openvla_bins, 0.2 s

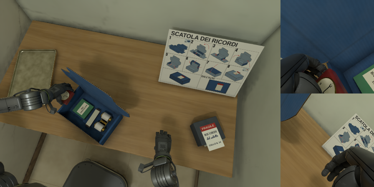R 78 204 834, 3 13 99, 9 -99 13, 26, tips 12 20 105, 18 58 105, 3 59 105, -11 59 102, -23 61 92. L -358 16 935, 4 36 93, -47 83 -30, 64, tips 14 -2 105, 18 -79 106, 3 -79 105, -10 -79 102, -23 -76 91. Base. Camera 1769, -1 -33 -94

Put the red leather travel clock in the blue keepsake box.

128 128 128 128 128 128 81 128 128 128 128 128 128 128 128 128 128 128 128 128 128 128 154 145 127 128 131 139 156 128 130 128 128 127 128 128 128 128 128 127 128 128 128 128 128 128 128
